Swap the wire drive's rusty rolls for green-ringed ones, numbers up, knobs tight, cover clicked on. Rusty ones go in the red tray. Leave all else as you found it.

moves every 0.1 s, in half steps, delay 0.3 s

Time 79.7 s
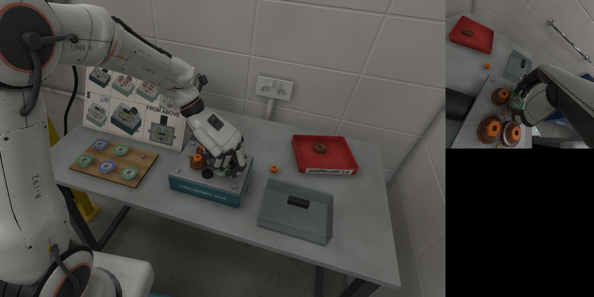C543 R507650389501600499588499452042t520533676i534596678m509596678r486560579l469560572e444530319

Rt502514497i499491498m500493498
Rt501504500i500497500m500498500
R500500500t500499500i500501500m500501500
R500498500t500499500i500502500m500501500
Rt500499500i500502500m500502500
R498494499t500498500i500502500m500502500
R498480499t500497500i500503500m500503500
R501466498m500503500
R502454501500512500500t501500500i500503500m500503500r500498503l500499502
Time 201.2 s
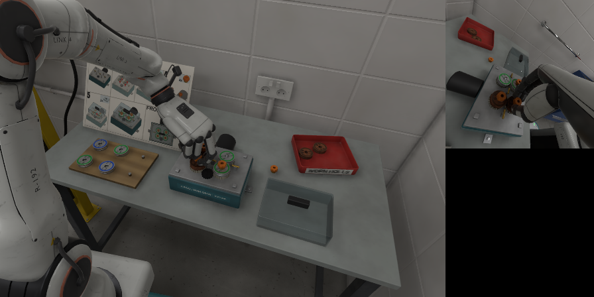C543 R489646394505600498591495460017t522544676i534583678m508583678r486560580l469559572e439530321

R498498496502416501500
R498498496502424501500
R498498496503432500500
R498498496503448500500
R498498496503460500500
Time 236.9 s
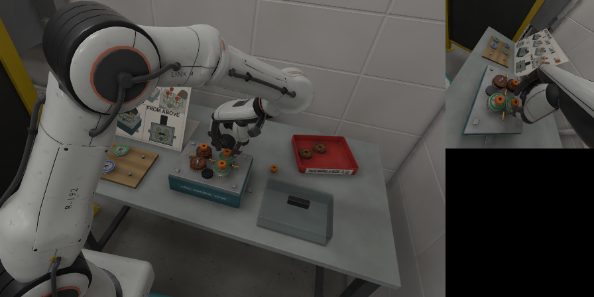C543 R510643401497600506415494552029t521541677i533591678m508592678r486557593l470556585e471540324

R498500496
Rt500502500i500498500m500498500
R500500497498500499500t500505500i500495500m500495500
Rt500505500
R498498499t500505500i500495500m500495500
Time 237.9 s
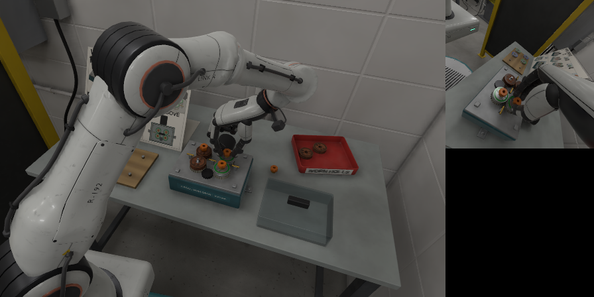C543 R511645401494600502404494526020t521545677i534586678m509586678r486557593l470556585e477546332

Ri499494498m500494497r500500496
R497498497500506500500i499493498r500500496l501501496
R497498497500540500500t501514496r500500496l501501496
R497498497501580498500r500500496
R495498496501598498500r499501496l500501497
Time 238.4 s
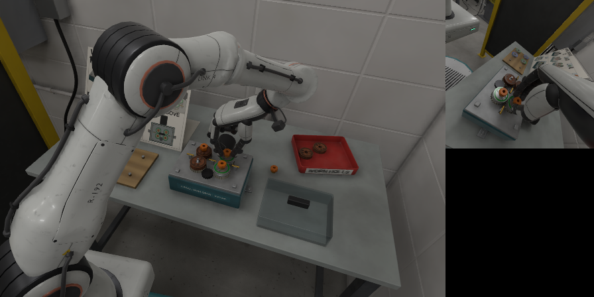C543 R511645401494600502404494526017t522547677i534585678m509585678r486557590l470556581e477546332

R495496496503602500500r499501496l500501497
R497496497504600498500
R496498499503596497500r500501497l500501497
R496498499503590497500
R497496497502576494500
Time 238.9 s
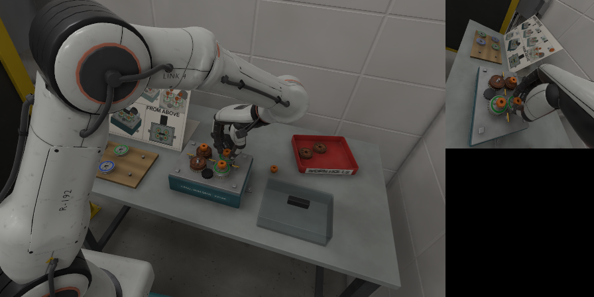C543 R511645401496600503443495582017t521546677i534584678m509585677r486558584l470558576e465535318

R498496499501568496500t503515496r499502498l500501499
R498498499501558496500
R498498499501546496500
R498498499500536497500
R498498499500530497500
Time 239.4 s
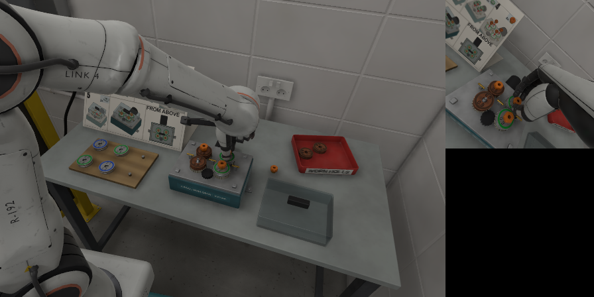C543 R510646401500600505518495598017t521546677i534584678m509585678r486559581l469559573e447528305

R500498500500524497500
R500498500501520498500
R500498500501518498500
R498498499498518499500
R500498500498516499500
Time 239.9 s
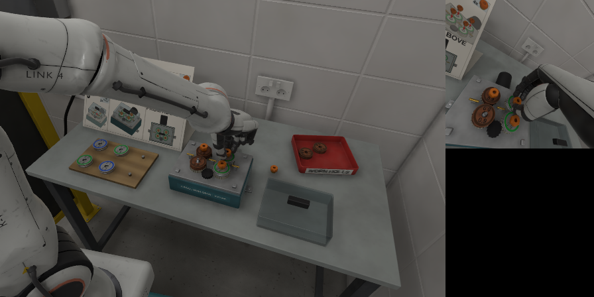C543 R510646401503600505550494586017t522547677i534585678m509586678r485560580l469560573e441527301

R501498498500516500500
R501498498500518500500
R500498500500520500500
R500498500500522500500
R500498500500526500500
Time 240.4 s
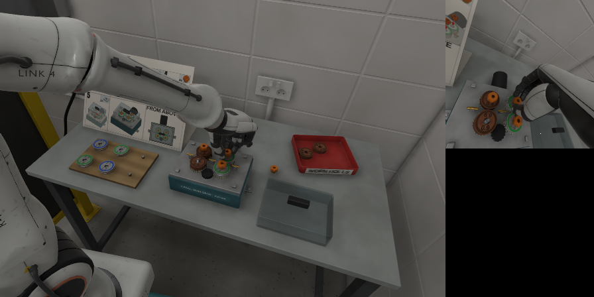C543 R510646401504600505562494578017t522547677i534585678m509586678r485560580l469560573e439526300

R500498500498534499500
R500498500498540499500
R500498500498552499500
R500498500498570499500
R502498501498582499500
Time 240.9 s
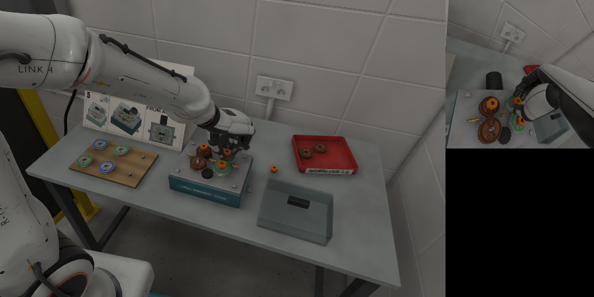C543 R510645401504600504580494559017t522547677i534585678m509586678r485560580l469560573e439527301

R503498500498588499500
R503498500498590499500
R501498498497596500500
R501498498497600500500
R501500498496604502500
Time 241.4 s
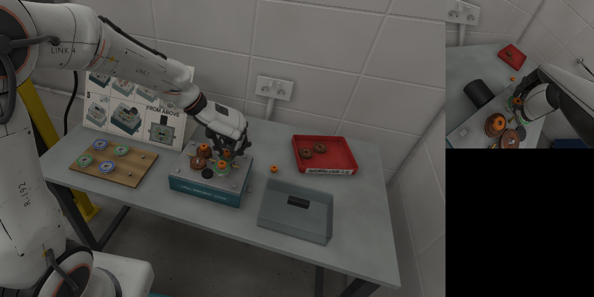C543 R510645401506600501600494496017t522546677i534584678m509585677r485560580l469560573e442529314

R503500497497608503500
R503500497499612502500
R503500497500612503500
R501500496500610503500
R501500496501610506500
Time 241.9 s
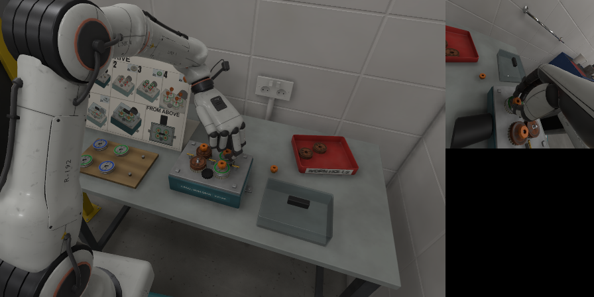C543 R511645401505600496554494416017t522546677i534584678m509585677r485560580l469560573e452541341

R501500496502610504500
R501500496502604504500
R499500494502602504500
R499498494503596503500
R498498496503582503500
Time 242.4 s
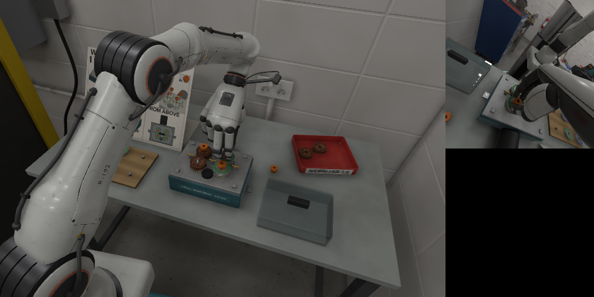C543 R511646401499600494454495411017t521546677i534584678m509585677r485560580l469560573e470557351

R498498496505546504500
hold
hold
R497496497504498501500t503514496i499495499m500495499r500501499
R497496497502490501500t501506498i500498499m500498499r500501500
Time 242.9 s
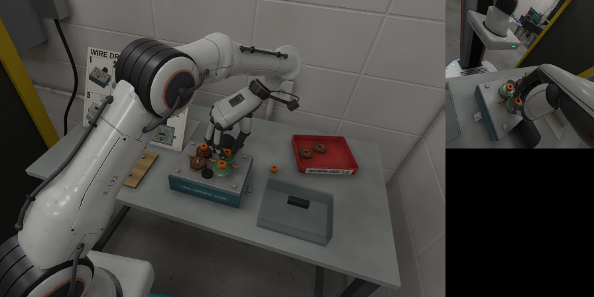C543 R511646401495600496405494469017t520546677i534584678m509585677r485560580l469560573e478556344

R497490497502462501500t500499500i500500499m500500499r500499500
R496484499502432501500t500499500i500501500m500501500r500499500
R496486499502414501500t500499500i500502500m500502500
R496494502499406502500t500498500i500503501m500503500
R495500503497400500500t500496500i500505500m500504500r500500501l500499501
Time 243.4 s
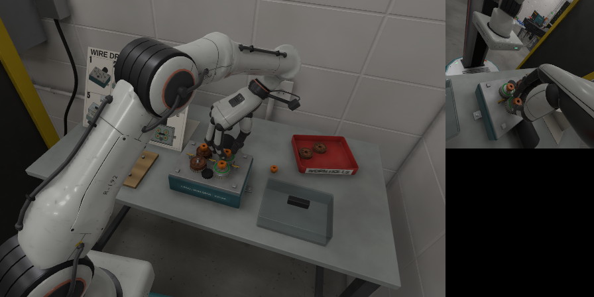C543 R511645401495600497410495457019t520545677i534584678m509586678r486560580l469560573e478556345

R493500502496392499500i500505500m500504500r500500505l501497504
R494500498497388497500i500504500r500499505l502496506
R496498499498386499500r500498510l501498507
R496496499498390499500t501501499r500499507
R496496499498392499500t501501500r500499506l500500503
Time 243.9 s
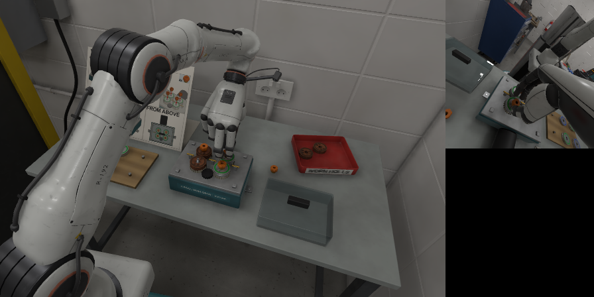C543 R511643401499600495478495403027t520541677i534589678m509590678r486559581l469558574e466554350

R494498498500394500500r500500503l501500502
R494498498500396500500r500500503l501500502
R495498496500400500500l501500503
R495498496500406500500
R497500495502408501500
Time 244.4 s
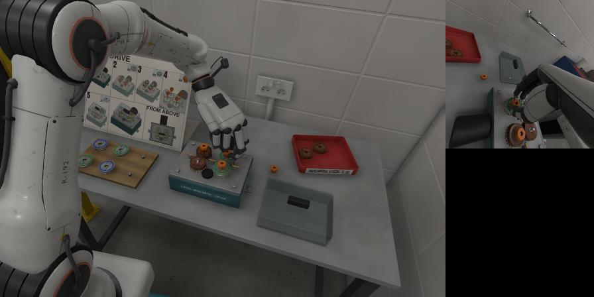C543 R511643401505600496574494433028t521541677i534591678m509592678r486557592l469556582e449537334

R495500493502412501500
R497498495503416500500
R498498496504424501500
R497498495503440503500
R498498496503452500500
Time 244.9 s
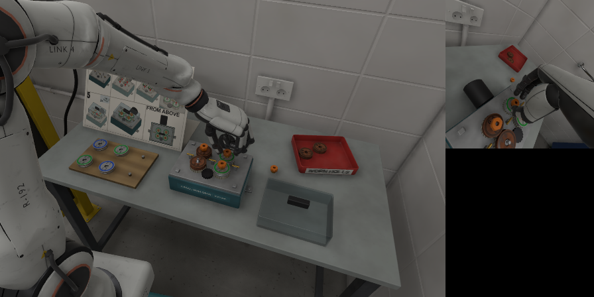C543 R511643401506600500598494517028t521542677i534591678m509592678r486557594l470556584e441528309

R500498497503462500500
R501500496502470501500
R503498497502476501500
R501498498503480500500
R501498498503482500500
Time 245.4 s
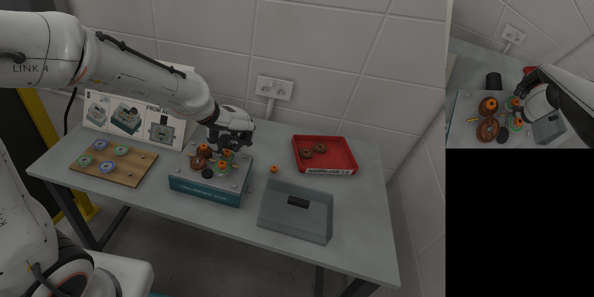C543 R510643401505600503575494566028t521542677i534591678m509592678r486557594l470556584e438526300

R501500498502482501500
R500500500500482503500
R498500499502482501500
R498498499502480501500
R500498497500476500500
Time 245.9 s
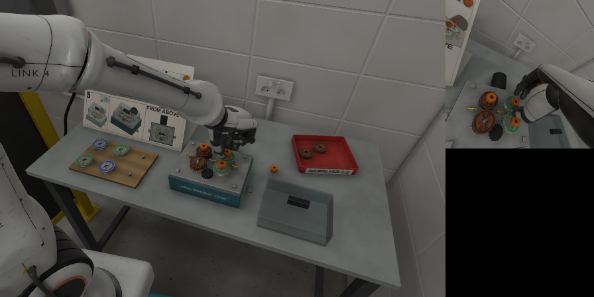C543 R511643400505600504561494579028t521542677i534591678m509592678r486557594l470556584e439526299

R500498500500474500500
R500500500502468501500
R500500500502460501500
R501498498502454501500
R501498498500444500500
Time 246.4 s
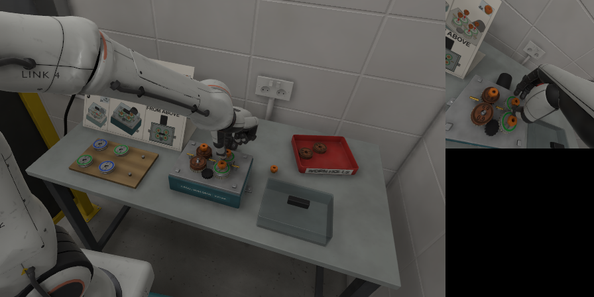C543 R510643400503600505542494591028t521542677i534591678m509592678r486557594l470556584e441527300

R501500498499432502500
R501506498500422503500
R504514498500412503500
R503516497497424503500
R500510497497460503500
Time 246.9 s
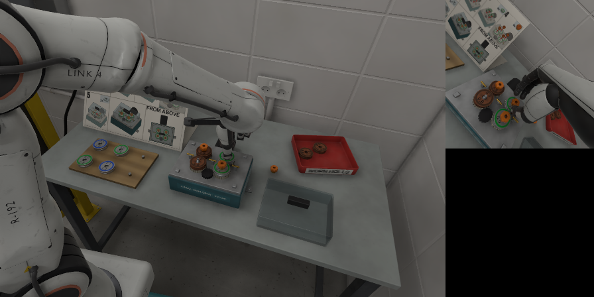C543 R510643401501600506493494600028t521542677i534591678m509592678r486557594l470556584e450528307

hold
hold
R500500497
R500500497499500502500
Rt500503500i500498500m500498500
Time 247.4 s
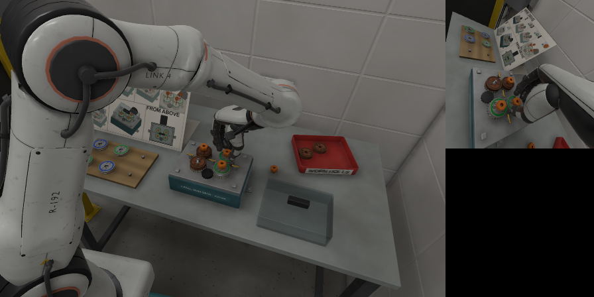C543 R511645401498600506445494584028t521542677i534591678m509592678r486557594l470556584e464534316

Rt500506500i500496500m500496500
Ri500495500m500496500
Rt500502500i500495500m500496500
Rt500500499i500495500m500495500
Rt500502499i499500500m501500500
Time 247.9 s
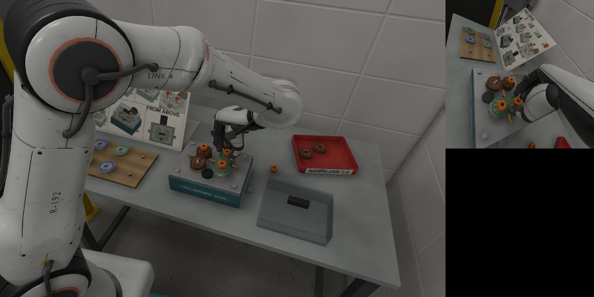C543 R511646400497600505446494584024t521544677i534589678m509590678r486557594l470556584e464534317

Rt501512497i499497499m500497498r500500498l500500499
Rt502523493i498493497m500493496r500500496l500500496
R498498499500504500500t503530490i498487495m499488494r500500496l501500496
R497498500500536500500m499488495r500500496l501501496
R497498500500574500500t502527491r500500496l501501496
R497496500501586498500i498489496r500500496
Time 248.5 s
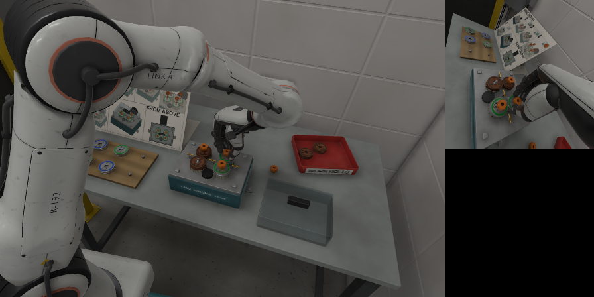C543 R511646400497600505446494584018t522547676i533585678m509587677r486557592l470556583e464534317

R497496500501582496500r500501496l500501497
R499496502501574496500r500501496l500501497
R499496502501562496500
R500498500501548496500r500501496l500501497
R500498500500538497500
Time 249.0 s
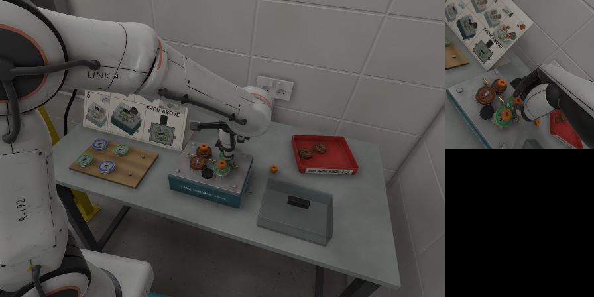C543 R510646400499600505502495600016t521548676i534584677m508586677r486557586l470557577e450528307

R500498500500532497500
R503498500500526497500r499502498l500501499
R503498500501522498500
R503498500501518498500
R501498498498518499500
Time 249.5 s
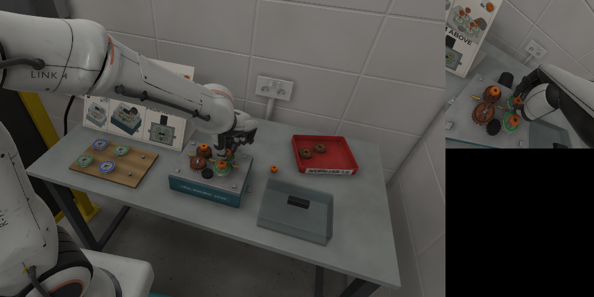C543 R510646401502600505545495589016t521548676i534585677m508586677r486559581l469559573e441527301

R503498500498516499500
R503498500500516500500
R503498500500518500500
R503498500500520500500
R503498500500522500500
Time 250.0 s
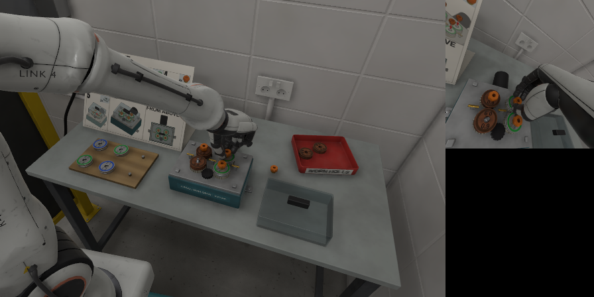C543 R510646401504600505561494579016t522548676i534585677m508586677r486560580l469560573e440526300

R501498498498526499500
R503498500498532499500
R503498500498542499500
R503498500500556497500
R503498500500570497500
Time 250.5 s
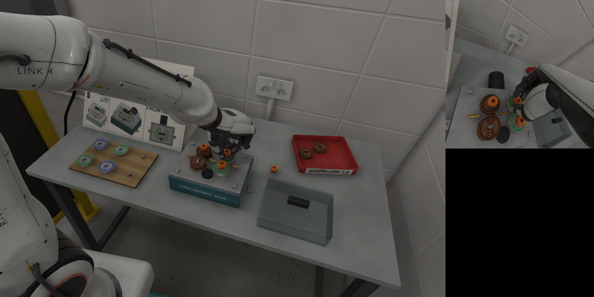C543 R510646401504600504575494565016t522548676i534585677m508586677r486560580l469560573e439526301

R504498498498578499500
R504498498498584499500
R504498498497588500500
R504498498497592500500
R503498497497588500500
